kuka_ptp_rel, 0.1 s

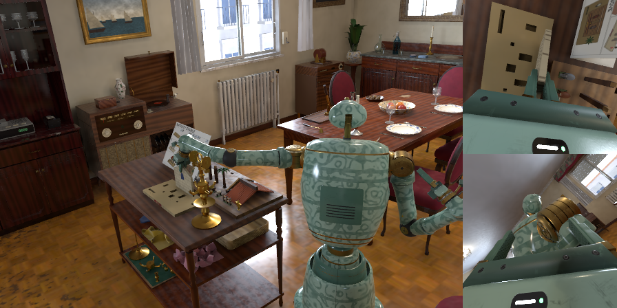R joints 14 8 129 130 -41 125 -2, 46 -318 1047, 47 72 51, 84 -19 -51, 110. L joints 102 115 -76 47 -116 88 -38, 147 883 915, 23 34 -91, 83 -56 0, 12. Torso joints 174. Base. Camera -1637 -80 1814, 87 32 -38, 32 -94 -7

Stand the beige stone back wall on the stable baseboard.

L: PTP_REL {A1 0.02, A2 0.11, A3 -0.03, A4 0.07, A5 0.04, A6 0.00, A7 -0.04}
L: GRIP(0.0)
